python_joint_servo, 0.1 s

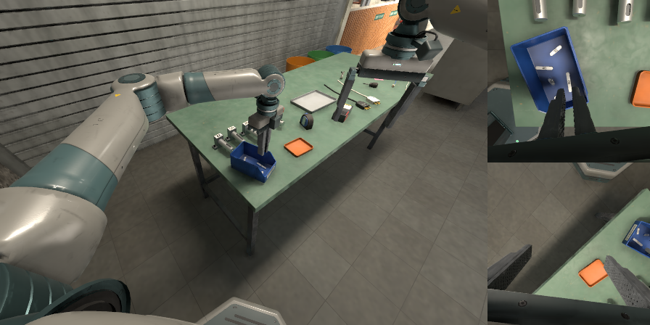R joints 107 32 -89 85 -77 101 -126, 657 -191 277, 0 0 -100, 0 100 0, 128. L joints 90 22 -89 87 89 -91 -53, 657 82 97, 0 0 -100, 88 -47 0, 13. Torso joints 641. Camera 135 20 567, 67 18 -72, 25 -97 0
right.servo_j([1.865, 0.560, -1.553, 1.483, -1.338, 1.763, -2.194])
right.gripper.move(0.128)
left.servo_j([1.564, 0.392, -1.551, 1.524, 1.557, -1.588, -0.924])
left.gripper.move(0.013)
torso.move(0.641)

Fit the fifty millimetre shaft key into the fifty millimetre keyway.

left.servo_j([1.548, 0.392, -1.557, 1.520, 1.543, -1.575, -0.927])
